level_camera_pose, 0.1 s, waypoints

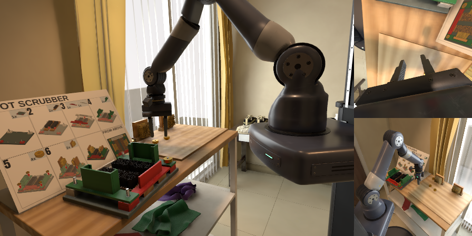R -85 230 837, 0 100 0, -100 0 0, 42. Base. Camera 314, -1 20 98, 100 6 0
R479558459500600500400500500042 B500500500

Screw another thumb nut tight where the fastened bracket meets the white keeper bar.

R477558464500600500400500491042
